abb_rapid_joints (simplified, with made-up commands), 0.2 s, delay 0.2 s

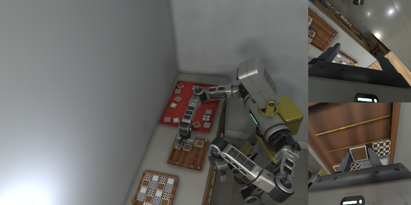R joints 73 31 -81 88 -105 90 -2, 482 -127 32, 0 0 -100, 86 -52 0, 49. L joints 120 50 -92 103 -67 105 -125, 401 221 298, 0 0 -100, 0 100 0, 110. Torso joints 407. Base. Camera 649 830 1466, -2 -71 -71, -97 19 -16
T_ROB_R: MoveAbsJ [73.0,30.5,-80.9,88.1,-104.7,89.6,-2.4], v10, fine, tool0;
T_ROB_R: g_MoveTo 49.0;
T_ROB_L: MoveAbsJ [119.5,50.1,-92.2,102.6,-66.5,105.4,-124.6], v10, fine, tool0;
T_ROB_L: g_MoveTo 110.0;
Set_torso [407.3];
Set_base [0.0,0.0,0.0];

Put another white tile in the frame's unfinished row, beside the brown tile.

T_ROB_R: MoveAbsJ [76.3,34.7,-78.6,92.5,-101.3,94.0,-2.1], v150, fine, tool0;
T_ROB_R: g_MoveTo 52.0;
Set_base [-0.3,0.0,0.0];
